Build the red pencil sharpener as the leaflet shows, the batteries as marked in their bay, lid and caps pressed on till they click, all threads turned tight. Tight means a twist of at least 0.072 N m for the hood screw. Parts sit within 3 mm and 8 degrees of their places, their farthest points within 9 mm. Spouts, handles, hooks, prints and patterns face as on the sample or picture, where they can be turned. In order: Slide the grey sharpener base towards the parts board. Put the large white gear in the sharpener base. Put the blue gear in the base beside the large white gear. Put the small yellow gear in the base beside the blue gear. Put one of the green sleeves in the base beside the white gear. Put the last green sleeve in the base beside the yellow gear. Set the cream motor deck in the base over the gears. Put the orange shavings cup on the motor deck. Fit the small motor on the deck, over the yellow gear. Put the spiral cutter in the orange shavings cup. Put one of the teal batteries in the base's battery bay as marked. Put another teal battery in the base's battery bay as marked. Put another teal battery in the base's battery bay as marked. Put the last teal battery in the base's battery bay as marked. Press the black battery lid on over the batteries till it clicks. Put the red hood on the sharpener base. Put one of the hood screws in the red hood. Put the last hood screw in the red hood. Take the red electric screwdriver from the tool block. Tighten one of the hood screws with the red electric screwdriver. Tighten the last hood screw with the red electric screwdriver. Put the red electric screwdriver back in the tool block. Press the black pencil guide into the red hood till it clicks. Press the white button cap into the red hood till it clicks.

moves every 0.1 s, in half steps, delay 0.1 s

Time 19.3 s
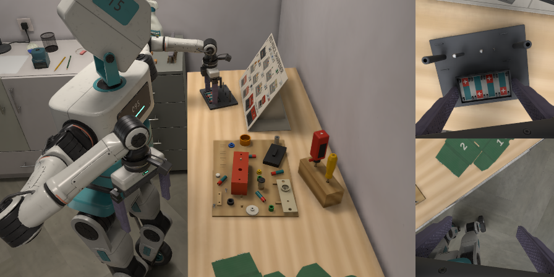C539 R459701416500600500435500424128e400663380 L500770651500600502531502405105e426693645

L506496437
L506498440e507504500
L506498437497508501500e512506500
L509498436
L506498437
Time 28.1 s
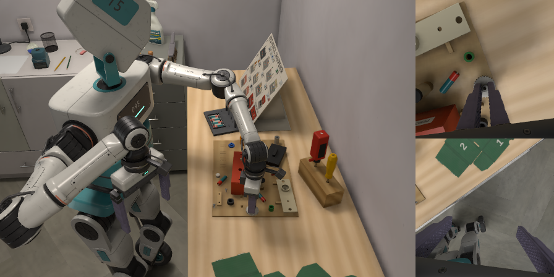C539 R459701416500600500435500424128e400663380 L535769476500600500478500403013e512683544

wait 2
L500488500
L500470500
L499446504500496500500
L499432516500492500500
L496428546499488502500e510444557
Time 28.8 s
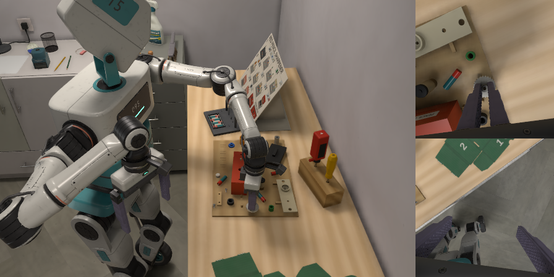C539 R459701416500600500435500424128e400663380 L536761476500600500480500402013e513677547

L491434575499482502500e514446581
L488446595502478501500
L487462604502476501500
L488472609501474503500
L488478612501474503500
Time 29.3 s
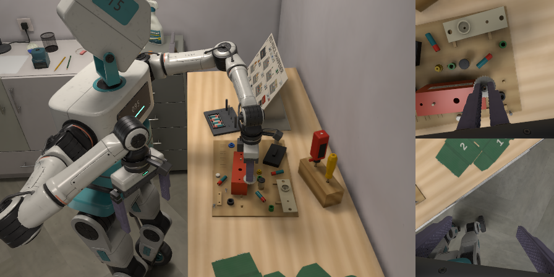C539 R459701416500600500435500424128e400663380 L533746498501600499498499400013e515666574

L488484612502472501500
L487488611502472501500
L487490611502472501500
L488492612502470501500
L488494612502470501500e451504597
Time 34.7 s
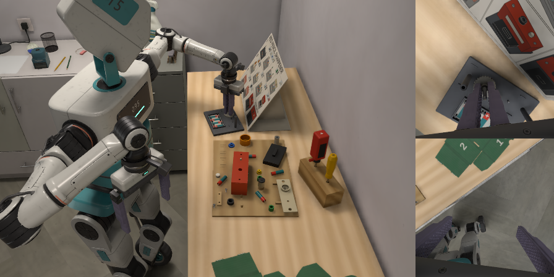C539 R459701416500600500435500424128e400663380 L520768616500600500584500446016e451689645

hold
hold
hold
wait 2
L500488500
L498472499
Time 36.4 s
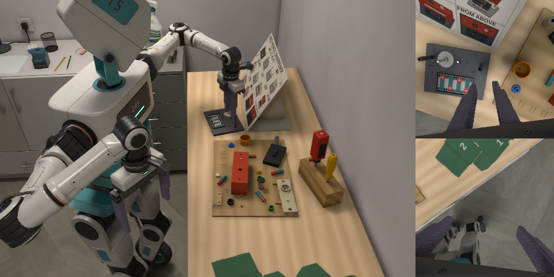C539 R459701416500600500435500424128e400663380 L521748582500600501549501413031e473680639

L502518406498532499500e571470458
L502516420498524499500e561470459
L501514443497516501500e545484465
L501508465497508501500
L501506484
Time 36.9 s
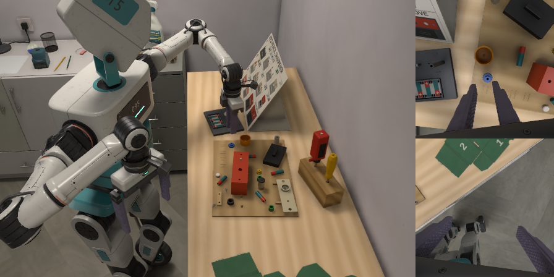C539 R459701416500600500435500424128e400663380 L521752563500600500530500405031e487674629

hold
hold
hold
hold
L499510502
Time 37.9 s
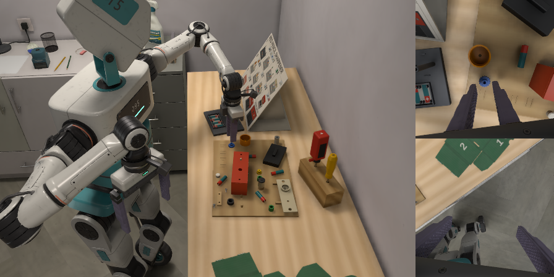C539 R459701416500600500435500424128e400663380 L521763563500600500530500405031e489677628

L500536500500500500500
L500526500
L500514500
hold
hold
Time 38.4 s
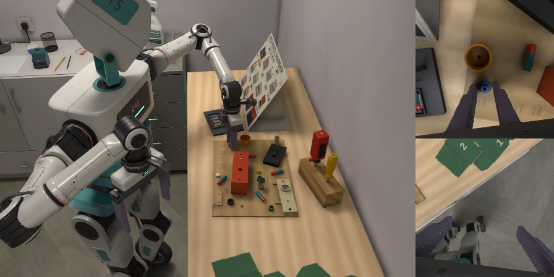C539 R459701416500600500435500424128e400663380 L521769563500600500530500405031e490678627

L500500500500500500476
hold
hold
hold
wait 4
L500488500
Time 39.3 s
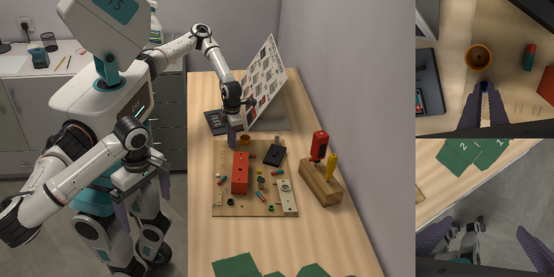C539 R459701416500600500435500424128e400663380 L521769563500600500530500405013e490678627

L498476503
L487468516500494500500
L474466533500486500500
L465470553500476500500
L464480570500468500500
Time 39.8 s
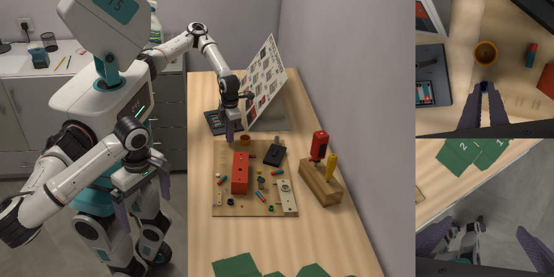C539 R459701416500600500435500424128e400663380 L517762568500600500537500407013e481679634

L471488577500466500500
L482492579502466501500
L494494578502466501500
L509496578502466501500e440524518
L520502578502466501500e456520512
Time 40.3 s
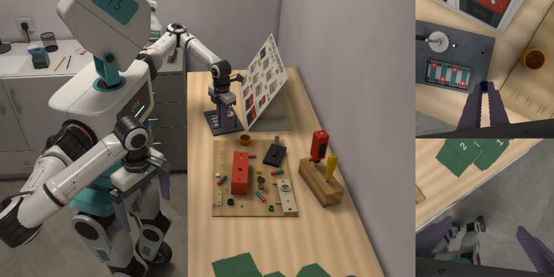C539 R459701416500600500435500424128e400663380 L512759588500600500564499423013e459685644

L529504576502466501500e472514506
L537508567500470500500
L539512557501476498500
L531514537503484499500
L521514519503490499500
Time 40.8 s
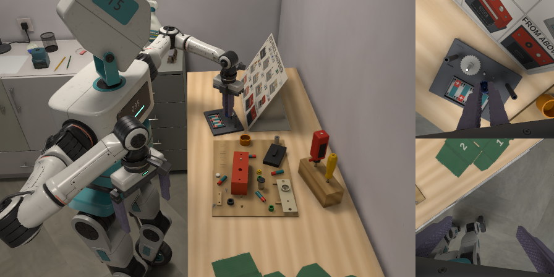C539 R459701416500600500435500424128e400663380 L521761606500600500583500444013e457686644

L509510508
hold
hold
hold
L501504498
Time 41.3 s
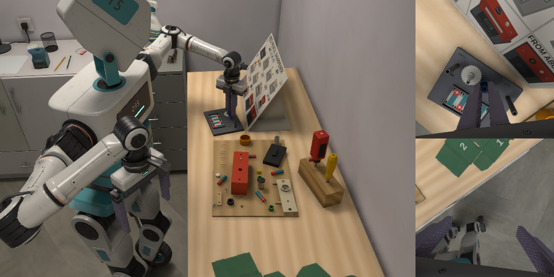C539 R459701416500600500435500424128e400663380 L522763608500600501584500446013e457686644

L499510497498500499500
L499512497
L500512500
L500514500
L500518500
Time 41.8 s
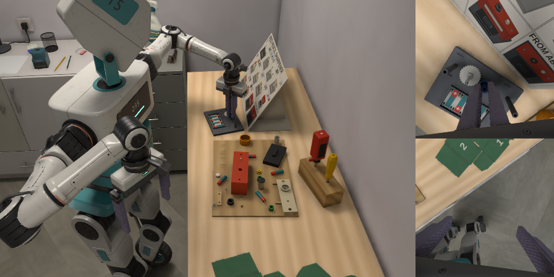C539 R459701416500600500435500424128e400663380 L523766608501600500584499446013e458686644

L500518500
L500514500
hold
hold
hold
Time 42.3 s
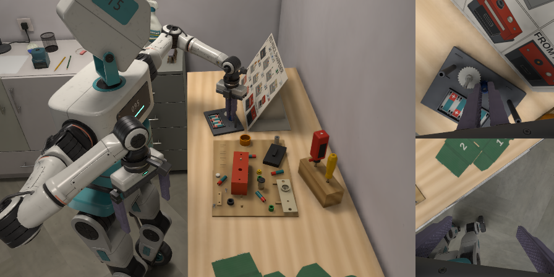C539 R459701416500600500435500424128e400663380 L522768608500600500584500446013e458686644

L500502500500500500510
L500502500500500500508
hold
hold
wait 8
L500490500
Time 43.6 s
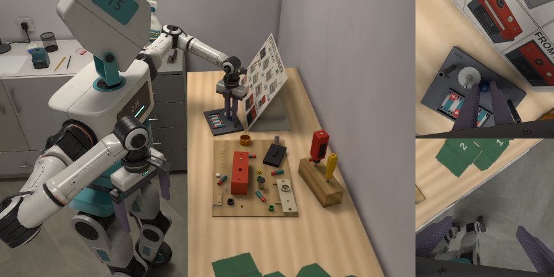C539 R459701416500600500435500424128e400663380 L522769608500600500584500446021e458686644

L500474500
L501450496500498500500
L504434486500496500509
L511432462500494500500
L517438434499492502500
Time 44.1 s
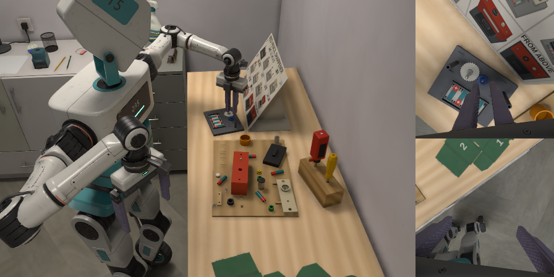C539 R459701416500600500435500424128e400663380 L523755604501600500586499448022e459685644

L525452416501490503500
L527468405502490501500
L526482402500488500500
L527490401498488499500e579466454
L530496400498488499500e578464446
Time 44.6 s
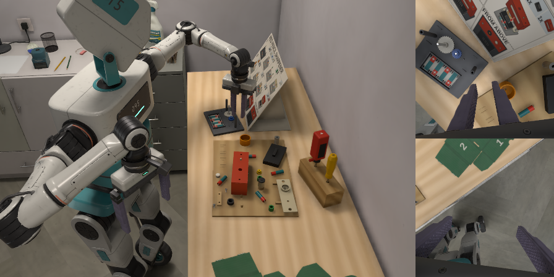C539 R459701416500600500435500424128e400663380 L530747579500600500590500457030e480677635

L528498399498488499500e576468440
L527502401499488502500e573472433
L527504401499488502500e569478428
L527508401498488499500e562482424
L527510401498488499500
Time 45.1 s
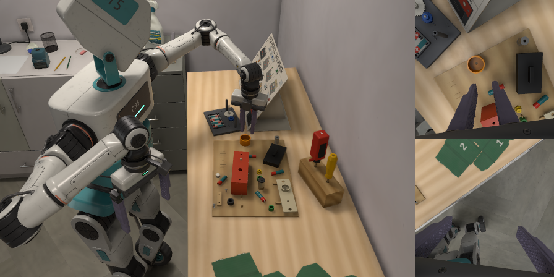C539 R459701416500600500435500424128e400663380 L538748552500600500595501468030e500669615

L527512401498488499500
L529512402498490499500
L525512411498492499500
L521512425498494499500
L515508448499496497500
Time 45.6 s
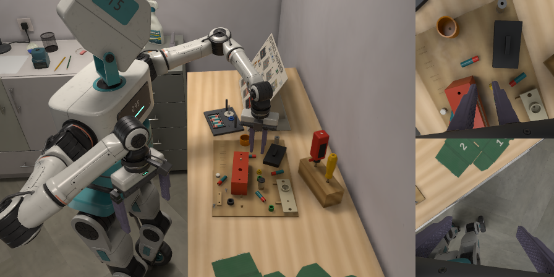C539 R459701416500600500435500424128e400663380 L545751527499600500597501477030e512669593

L509506468
L505502484498498499500
hold
hold
hold
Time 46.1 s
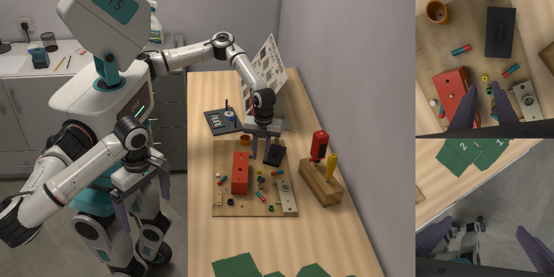C539 R459701416500600500435500424128e400663380 L546752522500600500598500478030e513670588

L500510500
L500524500
L500542500
L502556501
L502558501e504518491
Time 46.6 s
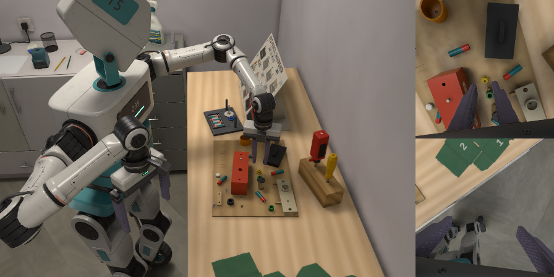C539 R459701416500600500435500424128e400663380 L546758522500600500598500478030e514672588

L500550500e504516491
L498536499
L500526500
L500514500
hold
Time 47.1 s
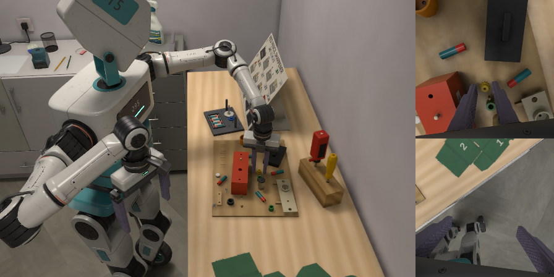C539 R459701416500600500435500424128e400663380 L546769522500600500598500478030e514677586

hold
L502498501500500500477
hold
L500500500
hold
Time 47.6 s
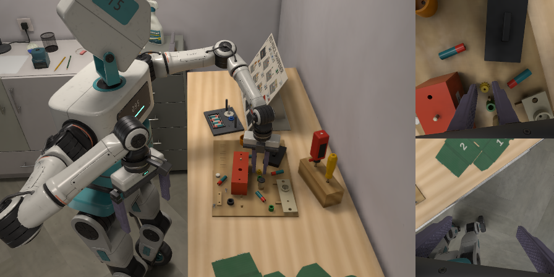C539 R459701416500600500435500424128e400663380 L546769522500600500598500478029e514677586

hold
hold
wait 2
L500488500
L499472502
L498448506500498500500
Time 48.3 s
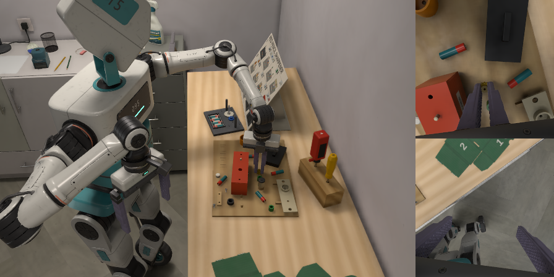C539 R459701416500600500435500424128e400663380 L546768522500600500598500478012e514676587

L496434517500496500500
L487432544500492500500
L478440577502488501500
L473452595502484501500
L473464599501482503500
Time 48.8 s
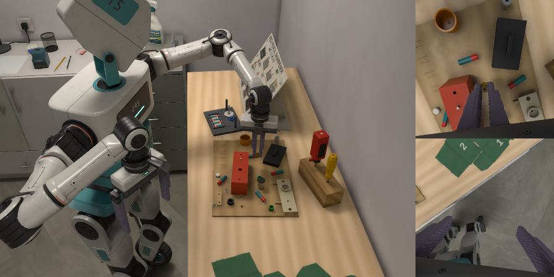C539 R459701416500600500435500424128e400663380 L543751535501600500599499485012e507669603

L472472601501482503500
L471478603502480501500
L471484606502480501500
L471488606502480501500
L471494606502480501500
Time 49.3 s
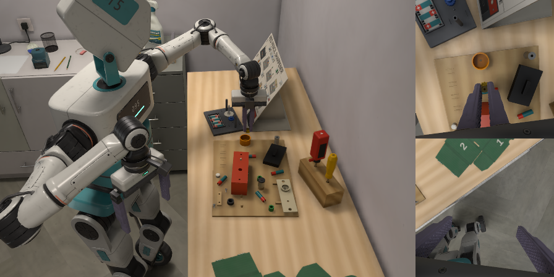C539 R459701416500600500435500424128e400663380 L535745563500600499600500503012e490672627

L471500606502480501500
L471508606502482501500
L472518604502482501500
L474536598502482501500
L476552587502484501500
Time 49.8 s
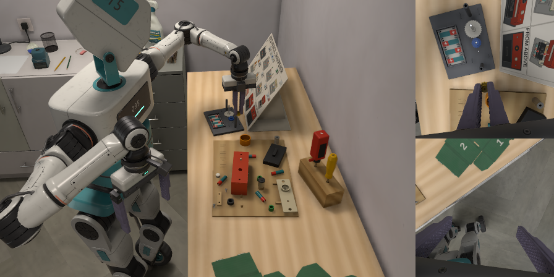C539 R459701416500600500435500424128e400663380 L527747591500600499598500521012e468681641

L484566561500488500500e451526516
L490572534500492500500e474516507
L497558512e493508500
L501538503501498498500
L502518501
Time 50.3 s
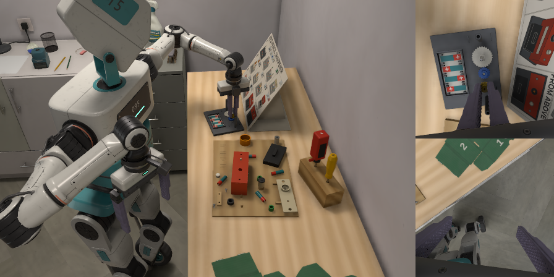C539 R459701416500600500435500424128e400663380 L524763602500600500596500529012e462685643

L500506500
hold
hold
L500504500
L501508498
L501510498
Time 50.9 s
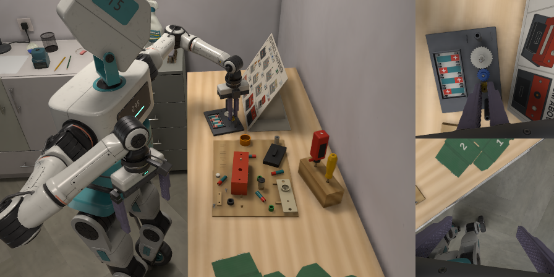C539 R459701416500600500435500424128e400663380 L524765602500600500595500530012e462685643

L500510500
L500508500
L500508500
L500510500
L500508500
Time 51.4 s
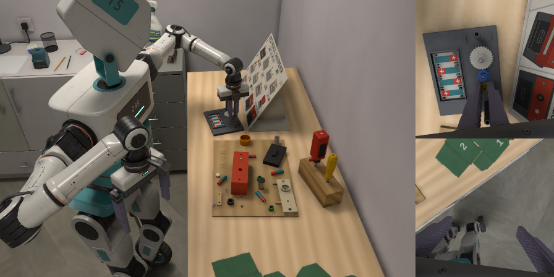C539 R459701416500600500435500424128e400663380 L524768602500600500595500530012e463685643

L500504500
hold
hold
L500502500500500500510
L500502500500500500509
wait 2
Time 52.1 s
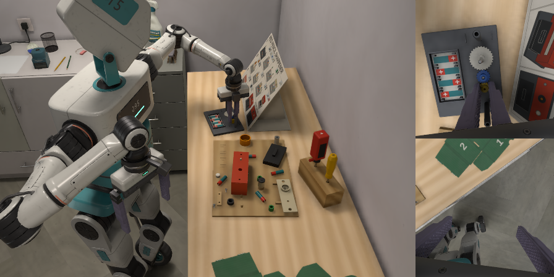C539 R459701416500600500435500424128e400663380 L524769602500600500596500530022e463685643

hold
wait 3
L498488499
L501474496
L507462476500504500500
L511456450500506500514
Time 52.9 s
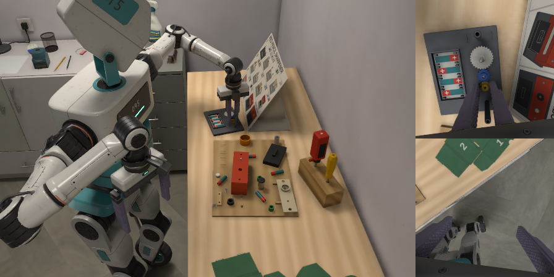C539 R459701416500600500435500424128e400663380 L524765602500600500596500529021e463684643

L517456427500508500500
L519462409500510500500
L519468402502510501500
L520474401499510502500
L523476400497512501500
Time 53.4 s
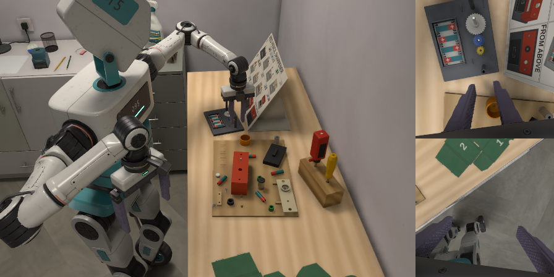C539 R459701416500600500435500424128e400663380 L529755579500600501598500521035e482676633

L523480400500512500500e574464439
L521482399500512500500e571460429
L521482399498514499500
L523484400498514499500
L522486397498514499500
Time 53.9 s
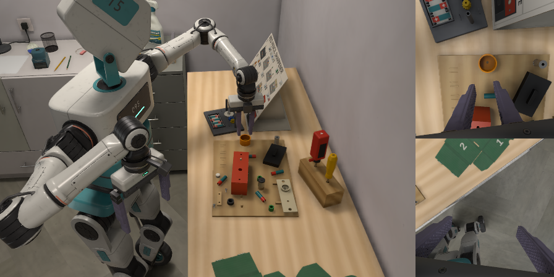C539 R459701416500600500435500424128e400663380 L535749552500600501600500509035e501668614

L522488397498514499500
L521490399500514500500
L524490398500512500500
L522492397498512499500
L524494398498514499500
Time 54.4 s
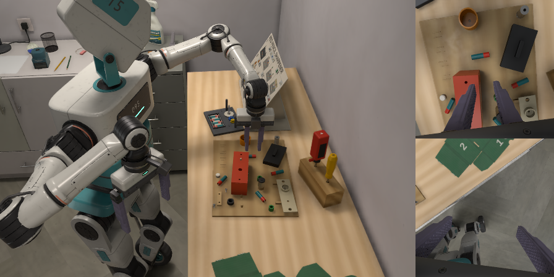C539 R459701416500600500435500424128e400663380 L541746524500600501600500497035e512665588

L523496400498514499500
L524498398498512499500e511502400
L524502398498510499500
L524506398498510499500
L523510400498510499500
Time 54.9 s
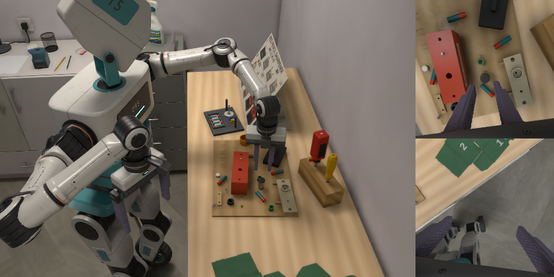C539 R459701416500600500435500424128e400663380 L546746499499600501599501486035e515667566

L522516412499510497500
L521522428499508497500
L516524453
L511522476499502497500
L507512493
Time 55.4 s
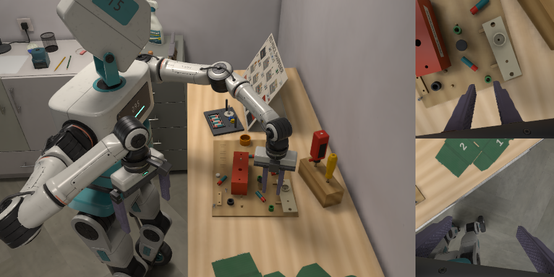C539 R459701416500600500435500424128e400663380 L551750477499600501598501479035e510675539

hold
hold
L502500501
L502502501
L502512501
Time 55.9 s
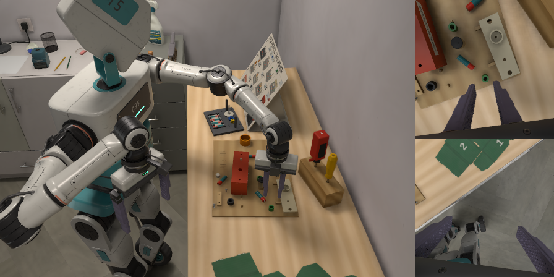C539 R459701416500600500435500424128e400663380 L552752476500600500598500478035e510676538

L503526499
L501544498
L501560498
L500558500
L500550500
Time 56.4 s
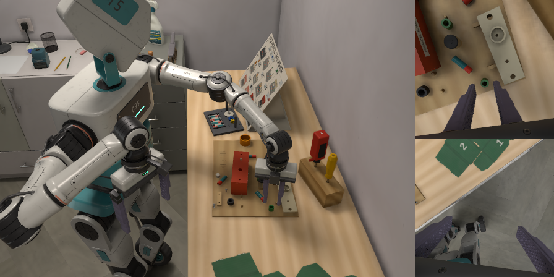C539 R459701416500600500435500424128e400663380 L552764476500600500598500478035e509683536

L500538500
L500528500
L500514500
hold
hold
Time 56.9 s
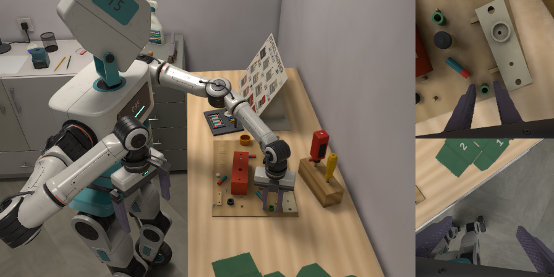C539 R459701416500600500435500424128e400663380 L552770476500600500598500478035e508687535

L500500500499500502473
L500500500
L500500500500500500500
hold
L500500500
hold
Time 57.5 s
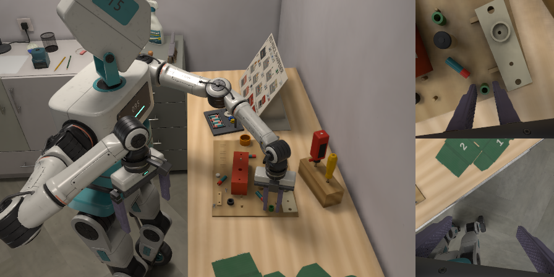C539 R459701416500600500435500424128e400663380 L552770476500600500598500478017e508687535

hold
hold
L500488500
L499474502
L493456514500498500500
L485444533500496500500
